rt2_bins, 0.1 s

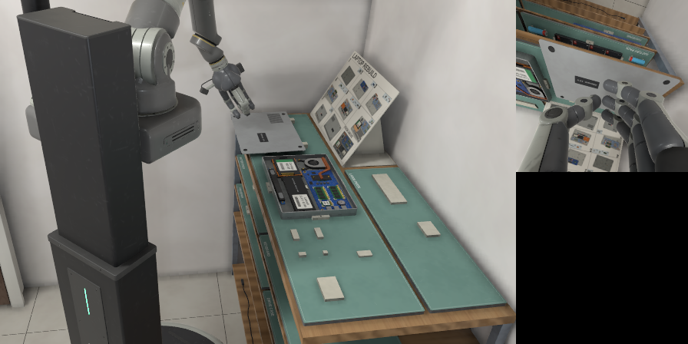R 676 156 116, 31 -37 -88, 58 80 -13, 1, tips 0 -14 173, 30 10 176, 0 10 177, -30 10 176. Base. Camera -670 -773 837, 72 46 -51, 56 -83 5

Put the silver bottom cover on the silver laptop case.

0 125 130 127 119 130 139 245 128 120 132 128 133 130 128 133 130 128 133 130 128 128 128
